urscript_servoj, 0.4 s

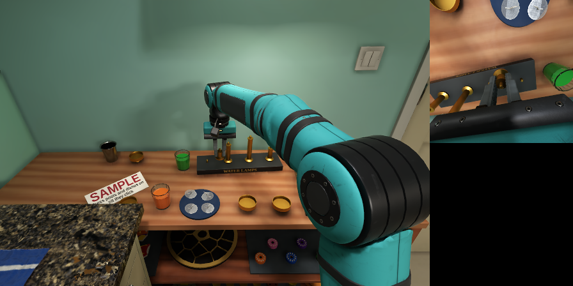R joints -14 16 86 0 78 15, 793 176 104, -1 0 -100, 3 100 0, 17. Base. Camera 46 242 609, 85 -5 -53, -8 -100 -2
servoj([-0.2364, 0.2748, 1.5036, -0.0003, 1.3643, 0.2693])
rq_move(214)
set_base([0.000, 0.000, 0.0000])

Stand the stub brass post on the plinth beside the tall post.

servoj([-0.2756, 0.3775, 1.3883, 0.0027, 1.3681, 0.2958])
rq_move(240)
set_base([0.000, 0.000, 0.0001])
